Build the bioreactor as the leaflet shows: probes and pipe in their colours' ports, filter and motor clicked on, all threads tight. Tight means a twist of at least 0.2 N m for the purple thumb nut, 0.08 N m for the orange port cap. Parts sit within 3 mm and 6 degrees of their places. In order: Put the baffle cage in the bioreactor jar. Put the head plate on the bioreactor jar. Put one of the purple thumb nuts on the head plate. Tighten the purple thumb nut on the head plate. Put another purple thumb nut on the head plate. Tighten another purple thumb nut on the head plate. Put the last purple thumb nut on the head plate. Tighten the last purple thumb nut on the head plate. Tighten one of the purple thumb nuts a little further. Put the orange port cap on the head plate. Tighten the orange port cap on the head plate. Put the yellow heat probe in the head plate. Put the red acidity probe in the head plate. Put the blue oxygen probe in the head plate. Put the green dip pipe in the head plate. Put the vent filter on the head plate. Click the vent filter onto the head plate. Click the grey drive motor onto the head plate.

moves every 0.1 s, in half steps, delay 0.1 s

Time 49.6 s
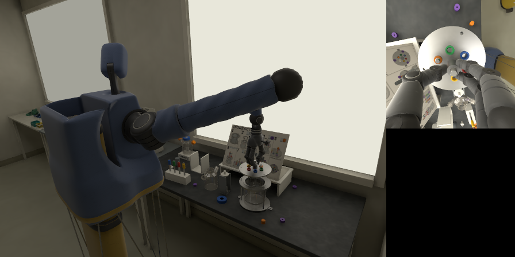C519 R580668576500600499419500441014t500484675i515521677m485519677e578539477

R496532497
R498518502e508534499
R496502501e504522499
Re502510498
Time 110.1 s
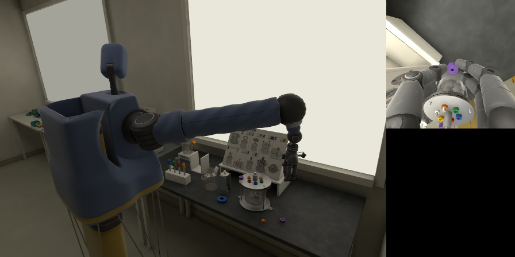C519 R622690572493600506518508402015t500482676i515519677m485519678e583559477

R410446452497394504500e487470464
R409450458497394504500e489484464
R410458464497400504500e490480474
R413464471498408502500e490472486
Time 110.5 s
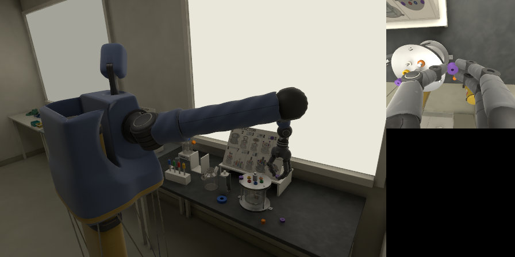C519 R606681564491600500576507435015t500482676i515519677m485519678e581554470

R419474476498426502500e492478489
R430484481497458504500e494490487
R446496484497482504500e496498485
R465508491500494502500
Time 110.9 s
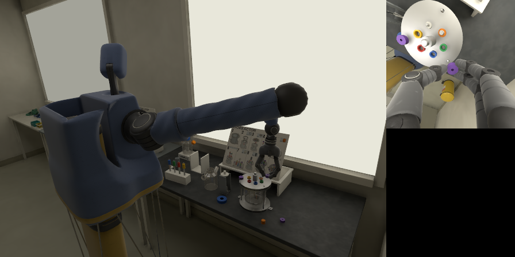C519 R590676558492600495596506474015t500482676i515519677m485519678e578549465

R479510495
R488506498
hold
hold
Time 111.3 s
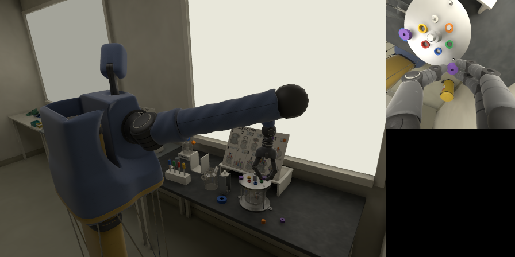C519 R587678557491599495597507475015t500482676i515519677m485519678e578550463

hold
R496498499500498500500
R496504499501492496500
R496508501499488494500
R496508501499486492500
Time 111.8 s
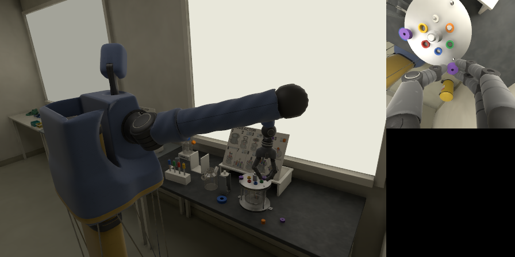C519 R587679557493600494598506479015t500482676i515519677m485519678e578550464

R493508503501486492500
R494508501
R496508499
R498508500
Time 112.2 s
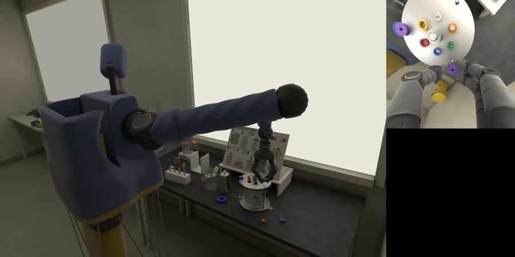C519 R587681558497600494599502486015t500482676i515519677m485519678e579550465

R498508500
R496508501
R496508501
R498508500
